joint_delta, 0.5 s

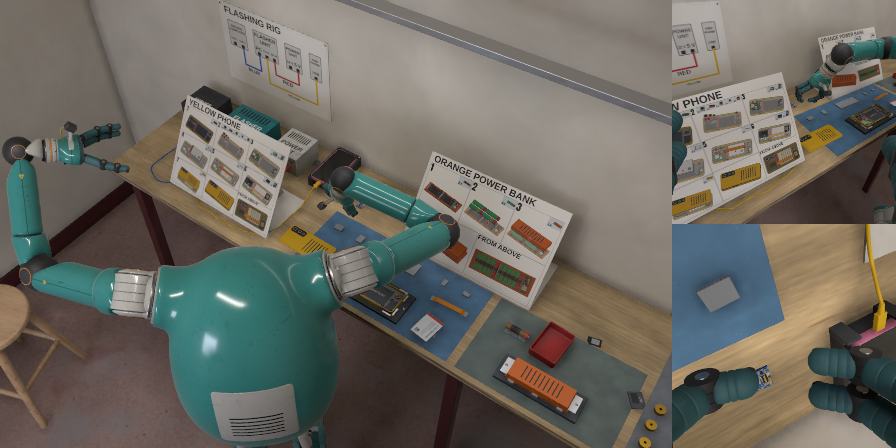R joints 47 63 -38 119 50 -82 23, 497 -259 83, 48 1 -88, 73 55 40, 28, tips 0 -23 129, 12 22 130, -12 22 130. L joints 44 64 19 91 -54 92 -130, 440 308 422, 24 -93 -30, -97 -24 -4, 126, tips 0 75 145, 12 -74 147, -12 -74 147. Torso joints 478. Base. Camera -921 -148 1609, 66 -4 -75, -10 -99 -3

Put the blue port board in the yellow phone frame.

R630437440124685445149499t500500500i500500500m500500500 L500500500500500500500500 B500500500
